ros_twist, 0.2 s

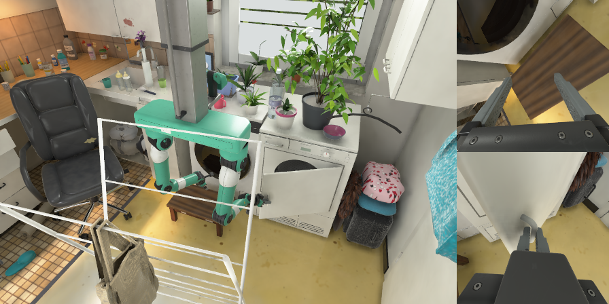R 292 -314 505, 70 -40 -59, -49 -87 1, 10. L 315 163 454, 57 19 -80, -45 -74 -50, 80. Base. Camera -895 -582 1809, 72 33 -61, 41 -91 0

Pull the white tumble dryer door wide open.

right_twist: {linear: {x: 0.000, y: 0.000, z: 0.000}, angular: {x: 0.00, y: 0.00, z: 0.00}}
right_gripper: {position: 0.000}
left_twist: {linear: {x: 0.000, y: 0.000, z: 0.000}, angular: {x: 0.00, y: 0.00, z: 0.00}}
left_gripper: {position: 0.080}
cmd_vel: {linear: {x: 0.000, y: 0.000}, angular: {z: 0.00}}
